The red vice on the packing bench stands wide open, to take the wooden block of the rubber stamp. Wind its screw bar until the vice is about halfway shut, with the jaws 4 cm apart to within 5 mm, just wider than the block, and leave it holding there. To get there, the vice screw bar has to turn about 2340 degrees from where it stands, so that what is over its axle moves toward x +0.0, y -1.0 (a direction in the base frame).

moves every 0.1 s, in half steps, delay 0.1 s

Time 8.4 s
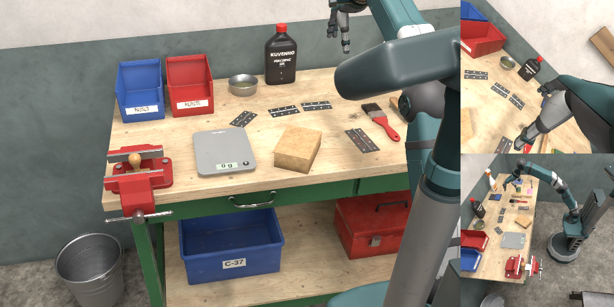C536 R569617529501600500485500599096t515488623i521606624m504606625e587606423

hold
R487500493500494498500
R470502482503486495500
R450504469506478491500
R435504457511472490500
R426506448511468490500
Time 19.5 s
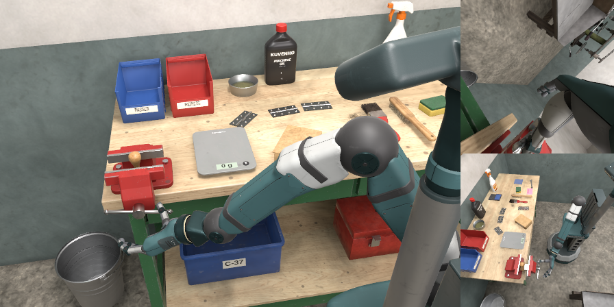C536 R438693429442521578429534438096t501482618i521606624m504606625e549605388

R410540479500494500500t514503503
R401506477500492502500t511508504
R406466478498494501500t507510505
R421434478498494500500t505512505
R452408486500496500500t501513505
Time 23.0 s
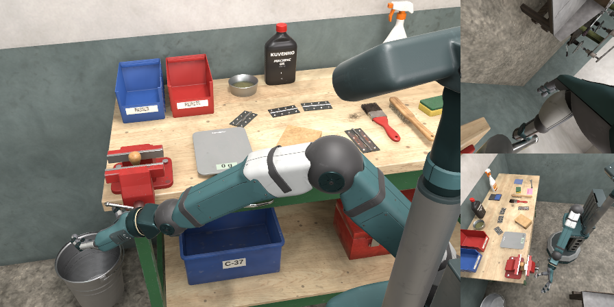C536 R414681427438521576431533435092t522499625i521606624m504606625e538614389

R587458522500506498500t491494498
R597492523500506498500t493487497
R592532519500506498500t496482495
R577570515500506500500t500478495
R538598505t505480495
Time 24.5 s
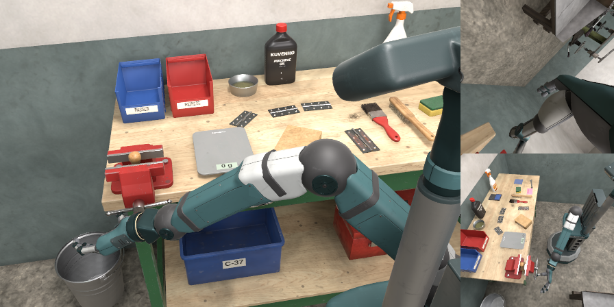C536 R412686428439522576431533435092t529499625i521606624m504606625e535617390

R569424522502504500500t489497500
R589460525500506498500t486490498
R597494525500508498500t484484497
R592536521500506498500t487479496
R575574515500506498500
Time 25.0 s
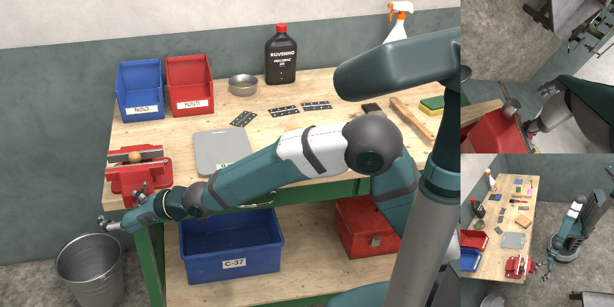C536 R432675433443521579428533439081t510510625i521606624m504606625e551604388

R534600504500502500500t501483497
R491608494500498500500t506489498
R450592485498496500500t509495500
R422566480498494500500t512502502
R405530478498492500500t514506503
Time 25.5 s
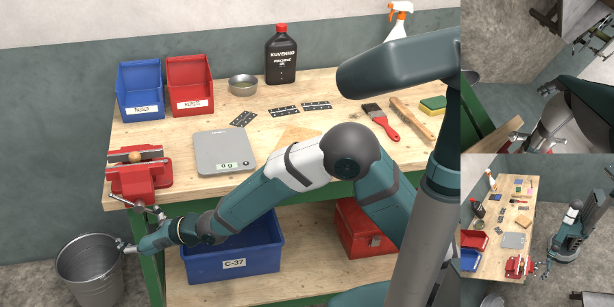C536 R433697434443521579428534439096t506486620i521606624m504606625e544610391

R399500474500492500500t513506502
R415472476500494502500t508506502
R437456480500496502500
R462452486t497504501
R479460493500498500500
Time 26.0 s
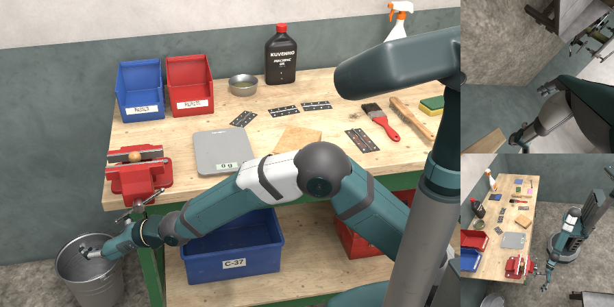C536 R413694430439521577431533436096t525488622i521606624m504606625e533619391

R490474499t493503500
Rt492502500
R500498500t491501500
Rt491501500
hold
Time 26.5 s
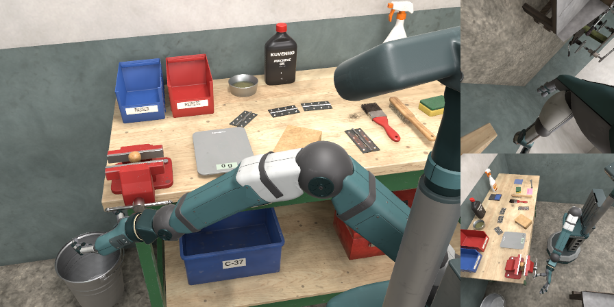C536 R411689430439521576431533436096t518493623i521606624m504606625e534618390

Rt494500500
Rt495500500
Rt497500500
hold
hold
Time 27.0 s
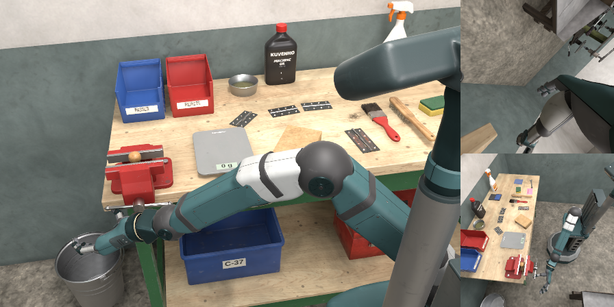C536 R411689430439521576431533436096t513493623i521606624m504606625e534618390

Rt499499500
hold
Rt500499500
R500500500
Rt501499499
hold
hold
Rt501499500
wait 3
R511506482500498500500t500498501
R520510462500494500500t500496501
R531508442500492500500t500496500
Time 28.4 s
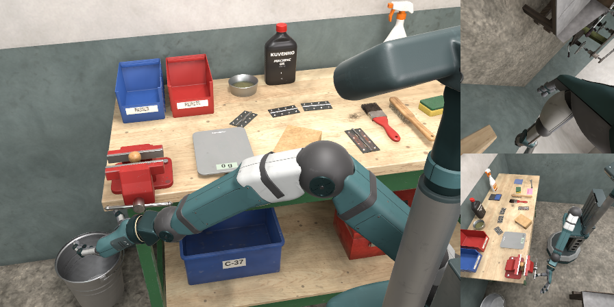C536 R412691427438521576432533435096t515491623i521606624m504606625e534618390

R539502429500490500500
R548500424500488500500
R553500421500488500500
R553500431500490500500
R544500447500492500500
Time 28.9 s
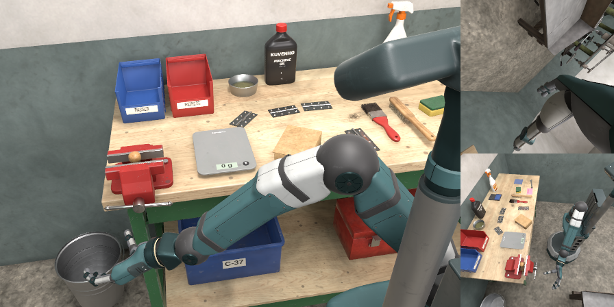C536 R424691408431521569438533429096t515488623i521606624m504606625e541610383

R526500471
R509500490
hold
R500500500
hold
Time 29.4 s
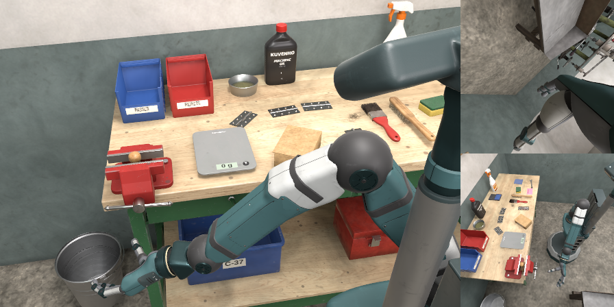C536 R428691402429521567440533427096t515488623i521606624m504606625e545607381

hold
hold
hold
hold
hold
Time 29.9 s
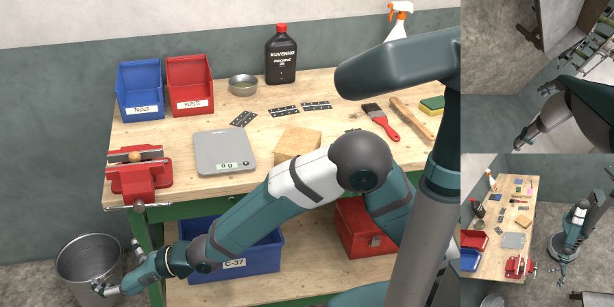C536 R428691402429521567440533427096t515488623i521606624m504606625e545607381

done
